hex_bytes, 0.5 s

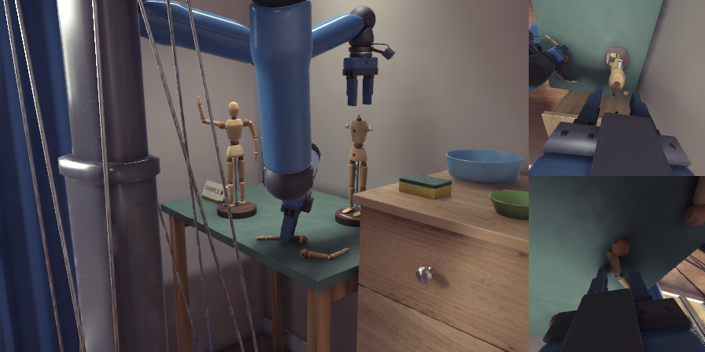R 54 454 1247, -22 97 6, -29 -1 -96, 38. L 273 113 1411, 0 100 1, 81 -1 59, 51. Base. Camera 474, 0 23 97, 100 2 0

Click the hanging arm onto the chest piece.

7FE7FE829800800800FFA800800800800800800753800800800
